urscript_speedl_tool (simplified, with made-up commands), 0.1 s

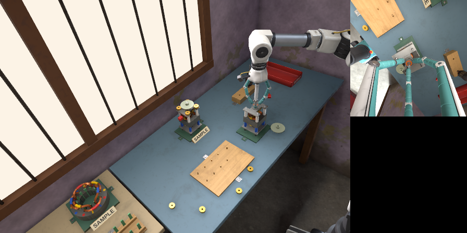R 258 818 906, 1 100 1, 28 -1 96, 27, tips 0 -20 200, 17 10 200, -18 10 200. Base. Camera 1004, -10 68 73, 99 15 0

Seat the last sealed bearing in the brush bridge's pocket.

speedl(in_tool([0.002, -0.003, -0.011, 0.02, 0.03, 0.00]), a=5)
rq_move(214)
set_thumb([0.000, 0.000, 0.000])
set_index([0.000, 0.000, 0.000])
set_middle([0.000, 0.000, 0.000])
set_base([0.000, 0.000, 0.00])
